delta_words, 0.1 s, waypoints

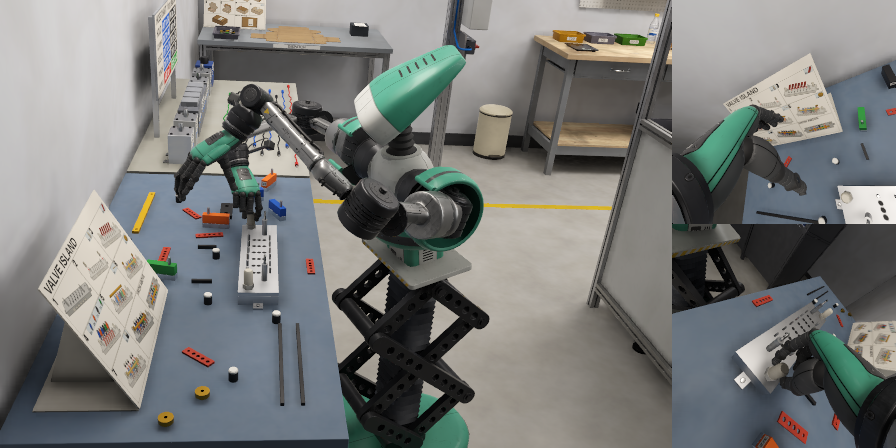R -183 822 1714, 1 100 -1, 43 -2 -90, 0, tips 3 36 124, 29 58 126, 6 45 70, -10 42 62, -21 40 56. L -238 595 1361, 0 100 0, 91 0 42, 96, tips 15 12 123, 21 -106 124, 4 -106 125, -13 -107 122, -28 -104 102. Base. Camera 897, 3 44 90, 100 -7 0

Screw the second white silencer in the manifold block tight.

R up 1 open 1t515510498i492485495m500500500r500500500l500500500 L right 0
